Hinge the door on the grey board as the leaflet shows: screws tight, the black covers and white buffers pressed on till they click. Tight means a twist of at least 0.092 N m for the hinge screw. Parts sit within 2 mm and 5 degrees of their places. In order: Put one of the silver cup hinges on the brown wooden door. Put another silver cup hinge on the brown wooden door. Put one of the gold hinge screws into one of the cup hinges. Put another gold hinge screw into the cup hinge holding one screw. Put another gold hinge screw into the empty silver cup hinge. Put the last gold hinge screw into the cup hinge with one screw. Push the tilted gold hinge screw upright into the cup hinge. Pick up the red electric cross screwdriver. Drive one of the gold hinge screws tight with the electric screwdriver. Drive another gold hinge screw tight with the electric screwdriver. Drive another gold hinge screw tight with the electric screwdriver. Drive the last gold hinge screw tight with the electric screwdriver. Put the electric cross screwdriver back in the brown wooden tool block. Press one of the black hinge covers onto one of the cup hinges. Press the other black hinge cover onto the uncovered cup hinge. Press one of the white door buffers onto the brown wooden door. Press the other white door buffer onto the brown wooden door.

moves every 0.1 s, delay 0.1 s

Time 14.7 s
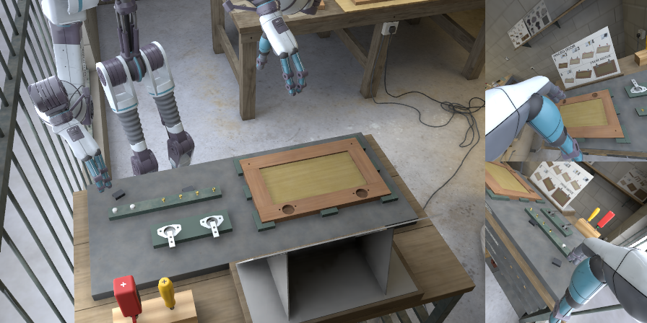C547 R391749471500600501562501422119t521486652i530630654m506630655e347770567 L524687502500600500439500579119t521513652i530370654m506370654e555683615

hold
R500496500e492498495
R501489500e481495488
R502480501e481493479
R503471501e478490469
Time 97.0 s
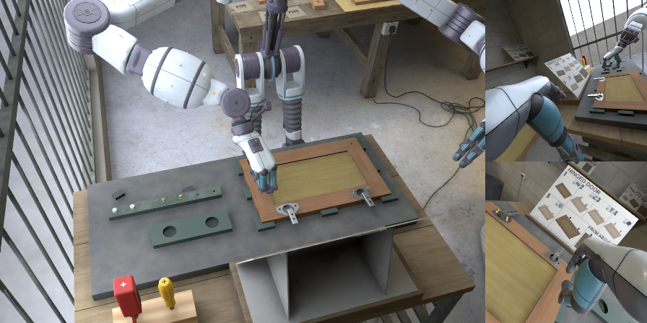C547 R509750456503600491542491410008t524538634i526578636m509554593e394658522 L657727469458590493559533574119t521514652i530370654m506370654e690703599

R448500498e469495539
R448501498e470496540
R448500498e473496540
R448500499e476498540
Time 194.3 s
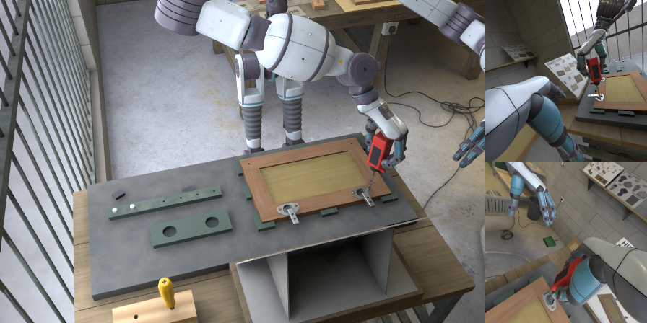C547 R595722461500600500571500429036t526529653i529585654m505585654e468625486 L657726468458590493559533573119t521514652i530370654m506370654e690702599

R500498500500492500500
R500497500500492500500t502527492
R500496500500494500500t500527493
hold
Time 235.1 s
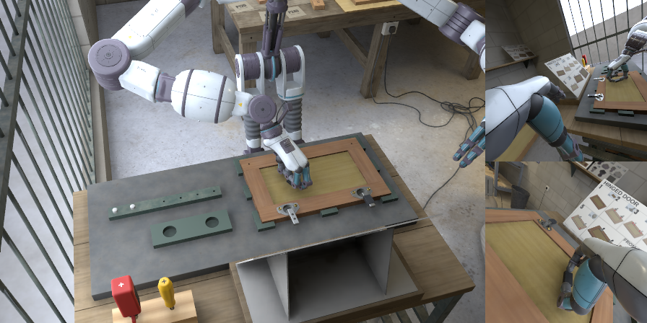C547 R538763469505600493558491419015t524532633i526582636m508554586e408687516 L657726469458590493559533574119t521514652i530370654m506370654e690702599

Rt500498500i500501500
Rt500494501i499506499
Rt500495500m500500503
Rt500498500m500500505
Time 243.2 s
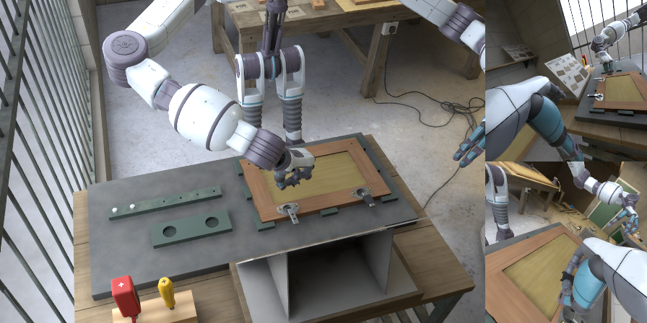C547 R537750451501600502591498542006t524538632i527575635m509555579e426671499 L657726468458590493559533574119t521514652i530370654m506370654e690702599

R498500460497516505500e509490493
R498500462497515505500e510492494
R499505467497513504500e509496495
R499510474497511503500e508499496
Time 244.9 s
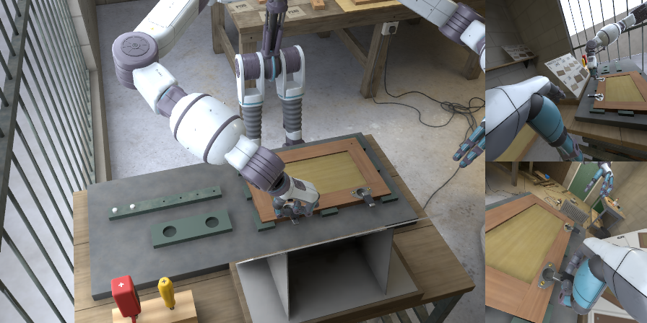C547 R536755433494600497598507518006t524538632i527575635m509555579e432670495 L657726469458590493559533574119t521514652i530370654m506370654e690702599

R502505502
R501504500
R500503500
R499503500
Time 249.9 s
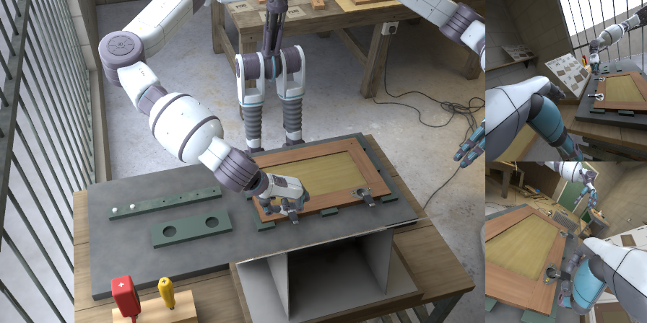C547 R525751435509600501599491510010t525537633i527580636m509555587e418672504 L658726468458590493559533574119t521514652i530370654m506370654e690702599

R448500506501512501500m500499506e461491527
R449501506501513501500e463491529
R450500505501513502500e466491529
R449501505501512502500e469491529
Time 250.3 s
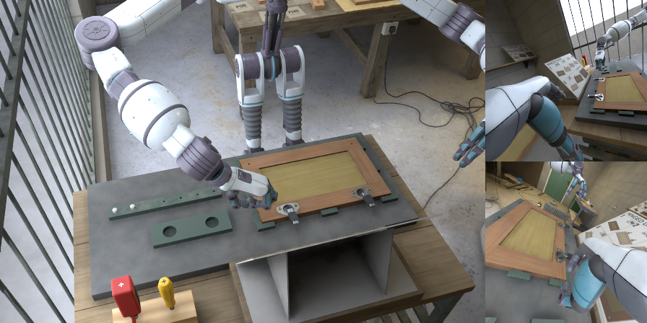C547 R502751437507600500599493491009t525537633i526580636m509554593e401668517 L657726468458590493559533573119t521514652i530370654m506370654e690702599

R449502505501512502500e470491530
R449499504501512501500e472491530
R449501505501512501500e474491530
R449500505500513502500
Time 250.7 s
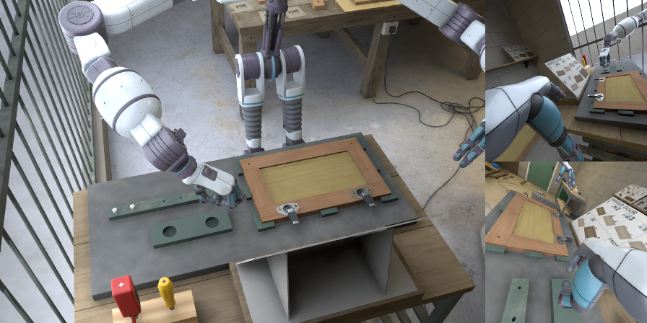C547 R479751439505600500596495472009t525537633i526580636m509554593e389664530 L657726469458590493559533574119t521514652i530370654m506370654e690703599

R450499505501513502500
R449500505501512502500
R449501505501512502500
R449501505500512502500
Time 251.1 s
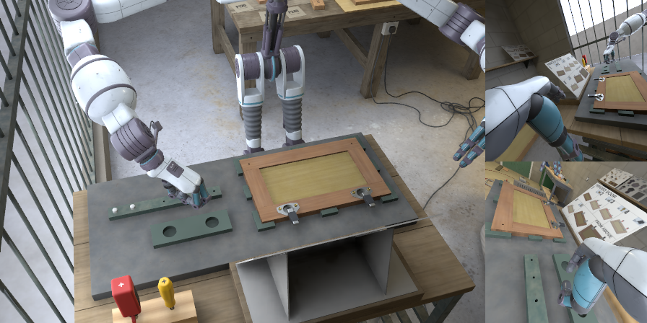C547 R457751442502600500589498454009t525537633i526580636m509554593e380661543 L657726469458590493559533574119t521514652i530370654m506370654e690703599

R449501505500512501500
R449500505501512501500
R450500504501513502500
R452501504500512502500
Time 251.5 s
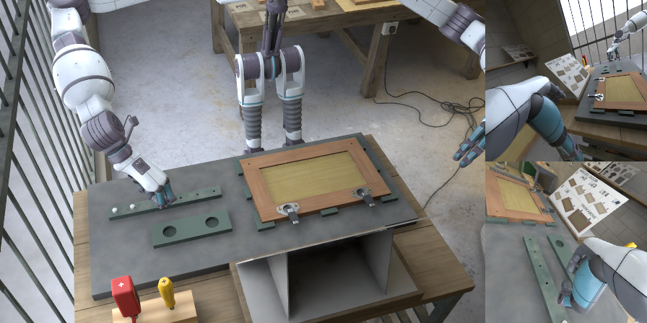C547 R434751444501600501579500438009t525537633i526580636m509554593e374657555 L657726469458590493559533574119t521514652i530370654m506370654e690703599

R459507504500510502500
R469513502500507501500
R484516501500504501500
R494514500
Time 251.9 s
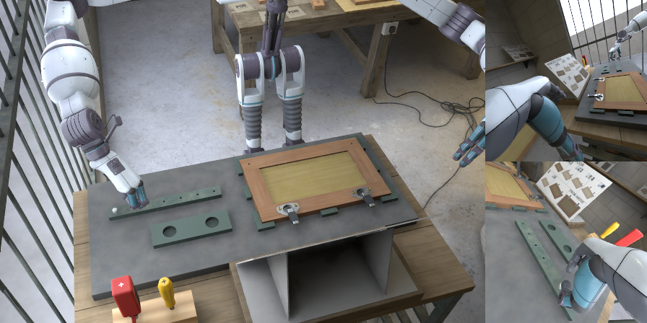C547 R421756445499600501571501430009t525537633i526580636m509554593e372656560 L657726469458590493559533574119t521514652i530370654m506370654e690703599

R500508499
hold
R500500501
hold
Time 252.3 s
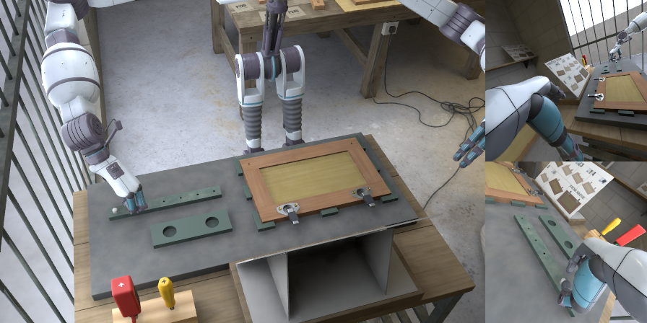C547 R420758445499600501571502430009t525537633i526580636m509554593e372657559 L657726468458590493559533574119t521514652i530370654m506370654e690702599

hold
hold
R500504500
R500507500
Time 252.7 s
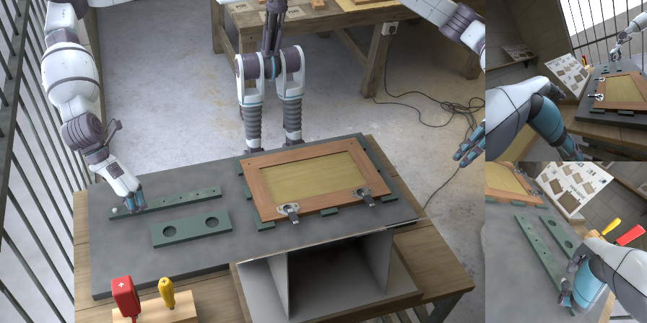C547 R420758445499600501571502430009t525537633i526580636m509554593e372657559 L657726468458590493559533574119t521514652i530370654m506370654e690702599

R500509500
R500508500
R500507500
R500506500
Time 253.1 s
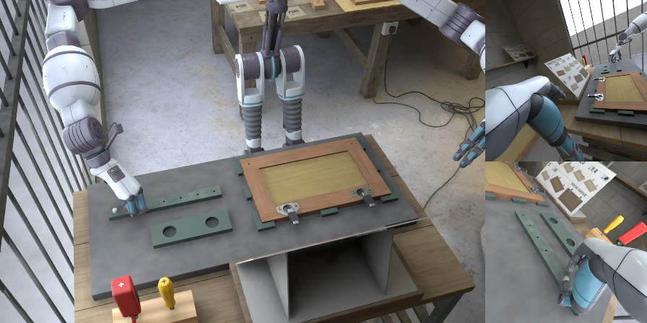C547 R420762445499600501571502430009t525537633i526580636m509554593e372657558 L657726468458590493559533574119t521514652i530370654m506370654e690703599

R500504500
hold
Rt499501500i500498500
Rt500504500i501495500
hold
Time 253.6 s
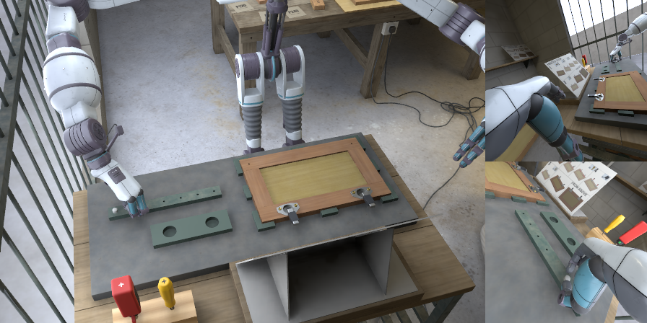C547 R420763445499600501571501430007t524538633i526578635m509554593e373658558 L657726469458590493559533574119t521514652i530370654m506370654e690702599

Rt500504500i501495500
Rt500503500i500495500
hold
Rt500498500i499500500
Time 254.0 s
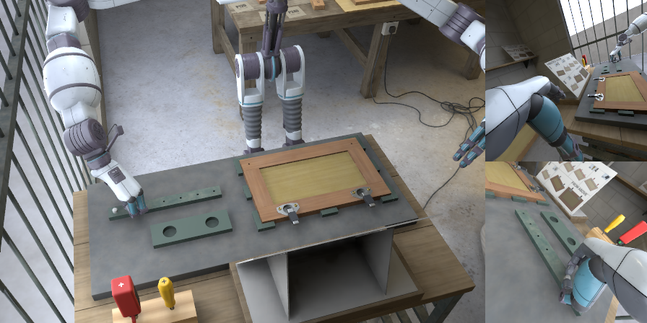C547 R420763445499600501571502430001t524542634i527572635m509554593e373658558 L657726469458590493559533574119t521514652i530370654m506370654e690703599

Rt500500499i500499499m500500499
Rt500502498i500498498m500499496
Ri500498499
Rt500503499i500497499m500500496
Rm500500496
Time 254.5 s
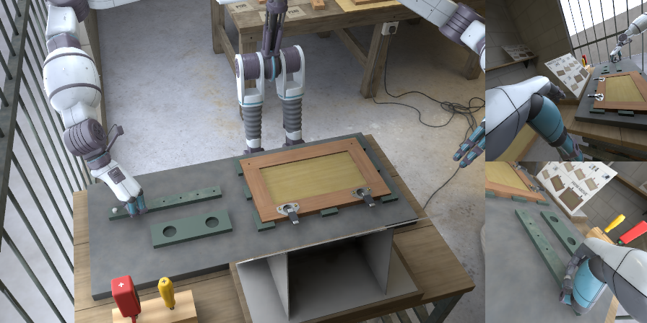C547 R420763445499600501571502430001t524541632i527572634m509553589e373658558 L657726468458590493559533574119t521514652i530370654m506370654e690703599

Rm500500496
Rt500503499m500500496
Rm500500496
hold
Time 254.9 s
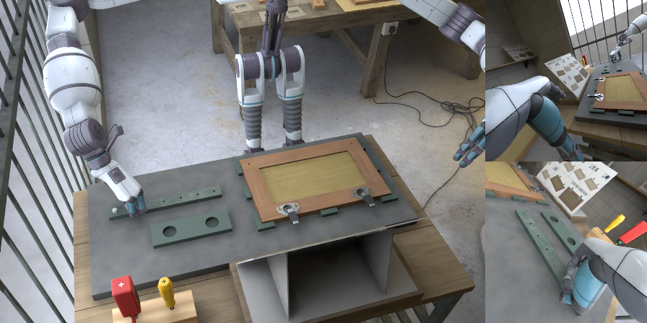C547 R420763445499600501571502430000t524542633i527571635m509554584e373658558 L657726468458590493559533574119t521514652i530370654m506370654e690702599

R500499500m500501497
hold
hold
hold
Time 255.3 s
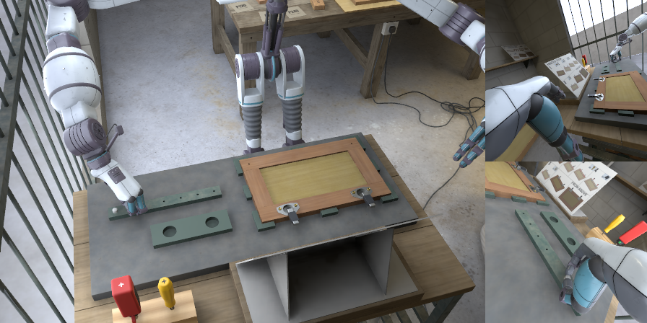C547 R420763445499600501571502430001t524542633i527571635m509555581e373658558 L657726469458590493559533574119t521514652i530370654m506370654e690702599

R500499500
R500497500
R500495500
R500495500
R500494500
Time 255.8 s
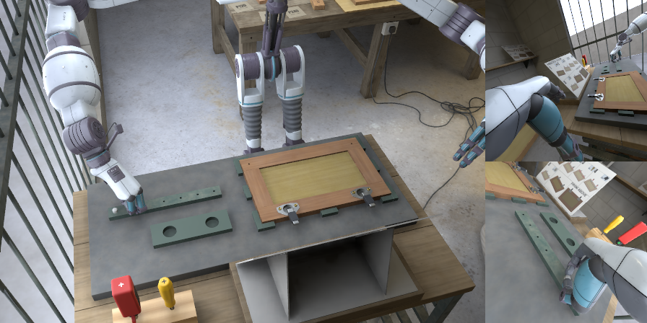C547 R420761445499600501571502430001t524542633i527571635m509555581e372657558 L657726468458590493559533574119t521514652i530370654m506370654e690702599

R501491500
R501487500
R503483501
R513481505501501500500
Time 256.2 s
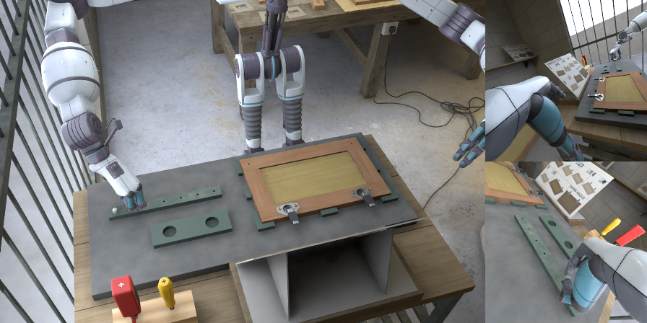C547 R421755445499600501571501430001t524542633i527571635m509555581e372656560 L657726468458590493559533574119t521514652i530370654m506370654e690703599

R525482511
R538489516500502500500
R547497518
R551501519500502500500
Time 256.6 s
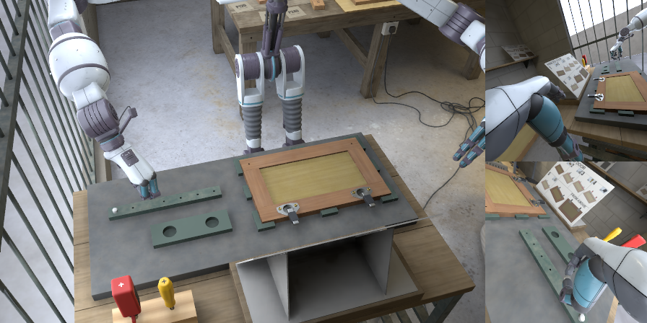C547 R436751452499600501569502428001t524542633i527571635m509555581e371655562 L657726469458590493559533574119t521514652i530370654m506370654e690703599

R551500520500502499500
R550499520500502499500
R550500520500502500500
R550500520500502500500
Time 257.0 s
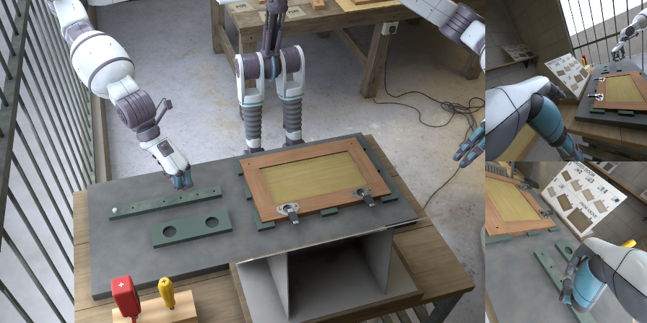C547 R461751461499600501567502425001t524542633i527571635m509555581e372656559 L657726469458590493559533574119t521514652i530370654m506370654e690702599

R550500519500502499500e507503483
R550500519500503499500
R555499521499503499500
R554501522500502500500
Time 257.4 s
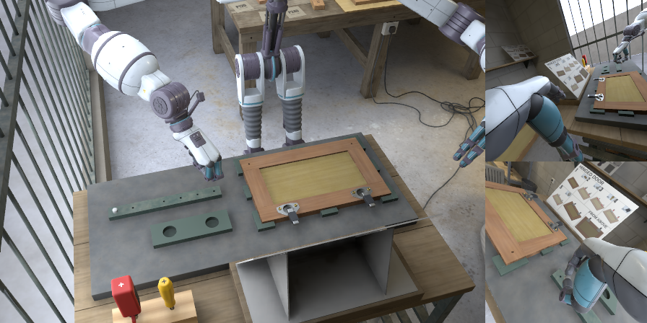C547 R483750470499600501564501423001t524542633i527571635m509555581e375659551 L657726469458590493559533574119t521514652i530370654m506370654e690702599

R551501520500502500500
R551500519500502499500
R550500520500502499500
R550500520499502500500e524515466
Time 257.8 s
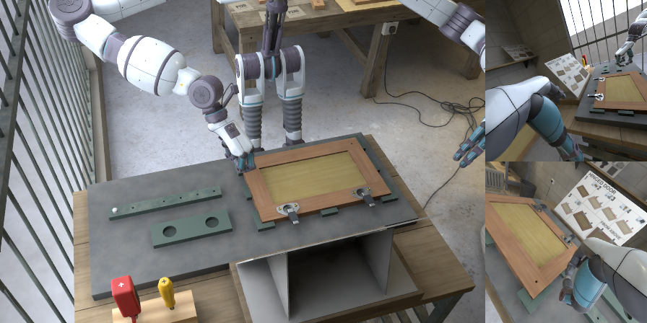C547 R503751477500600501561501421001t524542633i527571635m509555581e383665538 L657726468458590493559533574119t521514652i530370654m506370654e690702599

R550500520499502500500e528515464
R550500520500502500500
R550500520500502500500
R550500520500502500500
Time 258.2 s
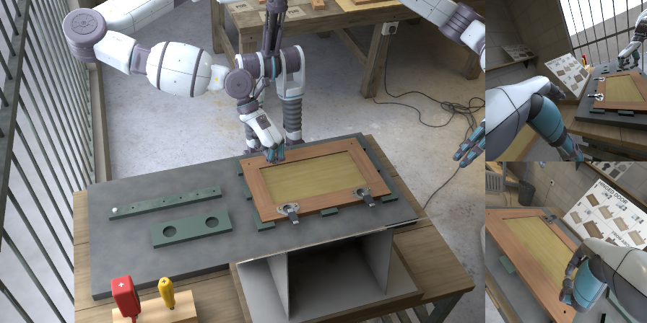C547 R525751486500600500559501419001t524542633i527571635m509555581e396673523 L657726469458590493559533574119t521514652i530370654m506370654e690702599

R551499519500502500500e544520463
R550500520500502500500e548519464
R550500520499502500500t501503500e551520466
R550501520500502500500e554522469
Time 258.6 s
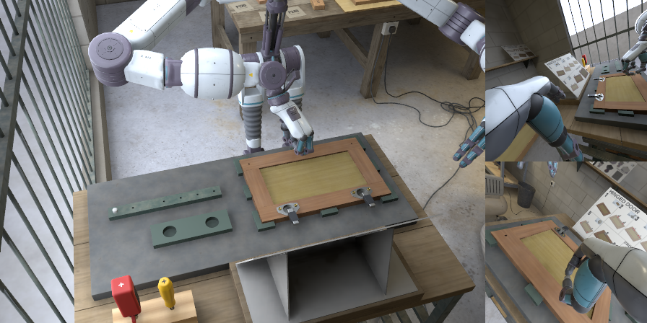C547 R547751494500600500556500417001t524542633i527571635m509555581e417682507 L657726468458590493559533574119t521514652i530370654m506370654e690702599

R551500519500502500500e557521473
R550500519499502500500e559519476
R550500520499502500500i501496499e561518480
R550500521500502500500e562518483
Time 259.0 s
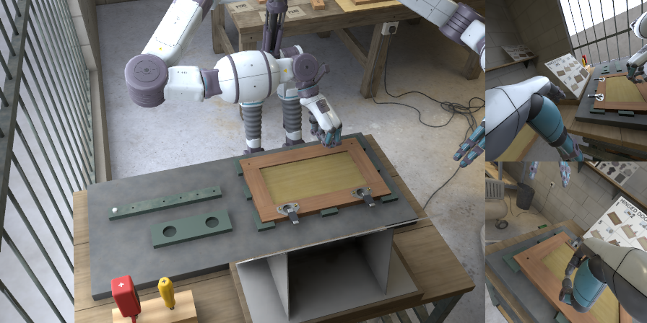C547 R569751503500600500553500415001t524542633i527571635m509555581e442690496 L657726469458590493559533574119t521514652i530370654m506370654e690702599

R549500519500502499500e561516487
R542506516500502500500e552516493
R532511512e540515498
R518513507499501499500e522511501
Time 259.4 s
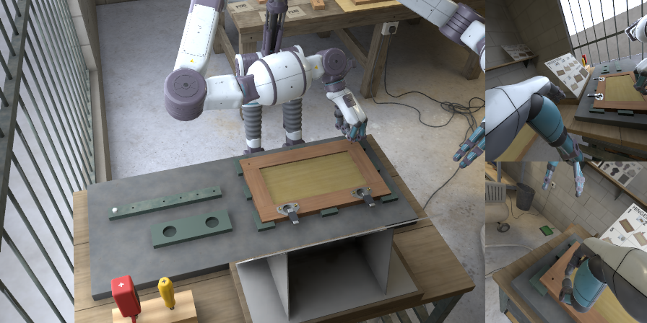C547 R588753510499600500551501414001t524542634i527571635m509555581e465697492 L658726468458590493559533574119t521514652i530370654m506370654e690702599

R506515504e507509503
R500508501e500505502
Re499501501
hold
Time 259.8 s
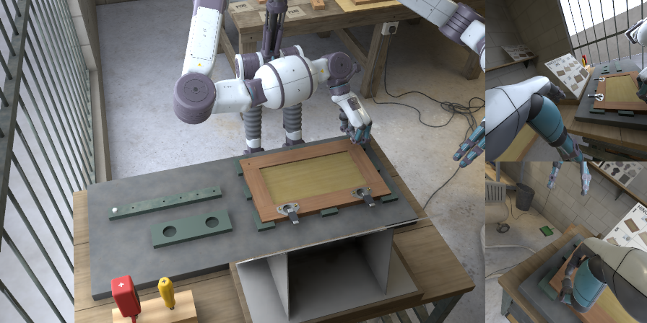C547 R589757511500600500550500413001t524542634i528571635m509555581e467699493 L657726468458590493559533574119t521514652i530370654m506370654e690702599

R500501500
hold
R500502500496500498500
R500503501492500496500
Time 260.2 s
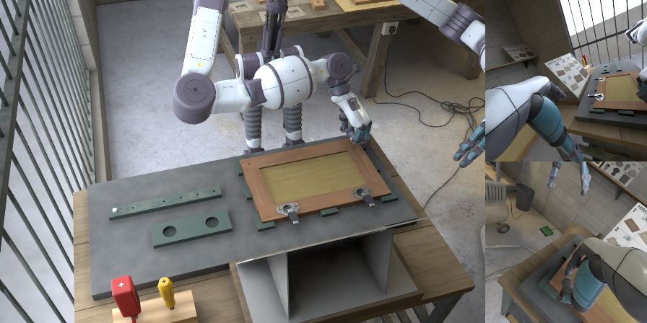C547 R590757510501600497550497414001t524542634i528571635m509555581e467700493 L657726468458590493559533574119t521514652i530370654m506370654e690702599

R499505502491500495500
R499505501492500494500
R500504501495500496500
R500503500
